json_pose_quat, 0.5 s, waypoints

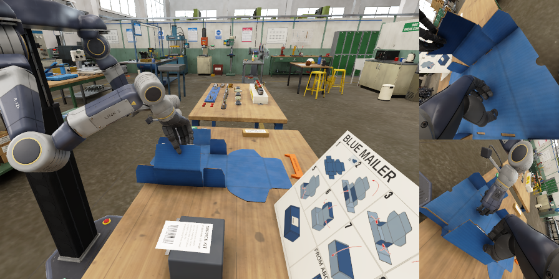R 507 -112 944, 28 -14 -95, 1 99 -14, 0, tips 13 35 124, 18 49 125, 3 50 126, -13 54 122, -29 54 110. L 474 56 823, 17 23 -96, -35 92 16, 30, tips 15 -24 124, 21 -69 125, 4 -70 125, -13 -70 122, -27 -72 109. Base. Camera 681 -725 1262, -10 91 -41, 99 11 0
{"right": {"position": [0.507, -0.112, 0.944], "rotation": [0.141, -0.006, 0.988, -0.070], "gripper": 0.000, "thumb": [0.013, 0.035, 0.124], "index": [0.018, 0.049, 0.125], "middle": [0.003, 0.050, 0.126], "ring": [-0.013, 0.054, 0.122], "little": [-0.029, 0.054, 0.110]}, "left": {"position": [0.474, 0.056, 0.823], "rotation": [0.104, -0.170, 0.975, 0.099], "gripper": 0.030, "thumb": [0.015, -0.024, 0.124], "index": [0.021, -0.069, 0.125], "middle": [0.004, -0.070, 0.125], "ring": [-0.013, -0.070, 0.122], "little": [-0.027, -0.072, 0.109]}, "base": [0.000, 0.000, 0.000]}

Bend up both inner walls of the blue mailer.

{"right": {"position": [0.509, -0.111, 0.941], "rotation": [0.142, -0.001, 0.988, -0.065], "gripper": 0.022, "thumb": [0.014, 0.023, 0.125], "index": [0.017, 0.065, 0.125], "middle": [0.001, 0.066, 0.126], "ring": [-0.013, 0.069, 0.122], "little": [-0.028, 0.067, 0.109]}, "left": {"position": [0.474, 0.056, 0.814], "rotation": [0.100, -0.169, 0.975, 0.107], "gripper": 0.040, "thumb": [0.015, -0.025, 0.125], "index": [0.023, -0.087, 0.127]}}
